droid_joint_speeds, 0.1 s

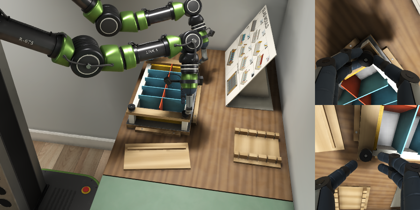R joints -29 49 45 -35 -103 -78, 662 46 989, -2 7 -100, -21 98 7, 36, tips 0 -27 145, 12 26 147, -12 26 147. L joints 21 33 67 32 -85 116, 663 394 957, -6 5 -100, 71 -70 -8, 16, tips 0 16 144, 12 -17 146, -12 -16 146. Torso joints 712. Base. Camera 737 -955 1833, -14 75 -64, 98 18 0

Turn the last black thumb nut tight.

[0.00, 0.01, -0.03, 0.00, 0.01, 0.01, 0.71, 0.000, 0.000, 0.000, 0.000, 0.000, 0.000, 0.000, 0.000, 0.000, 0.04, 0.16, -0.29, 0.17, -0.31, -0.59, 0.99, 0.000, 0.000, 0.000, 0.000, 0.000, 0.000, 0.000, 0.000, 0.000, 0.000, 0.000, 0.000, 0.00]
